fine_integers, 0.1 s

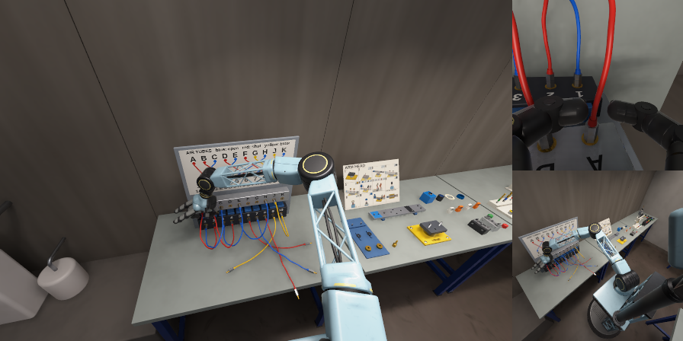R 774 364 194, 10 26 -96, -11 96 25, 18, tips 0 -22 156, 30 124 158, 0 20 160, -30 124 157. Base. Head -9 36. Camera 27 191 1004, 80 -12 -58, -15 -99 0
77428,36429,19411,-1495,29962,3949,1844,0,-2160,15614,3035,12416,15755,0,2015,15984,-3034,12432,15729,0,0,0,-1509,6208

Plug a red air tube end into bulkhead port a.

77298,36169,19387,-1359,29983,3988,2515,0,-2906,15906,3034,12457,15728,0,1989,15971,-3034,12444,15700,0,0,0,-1537,6220
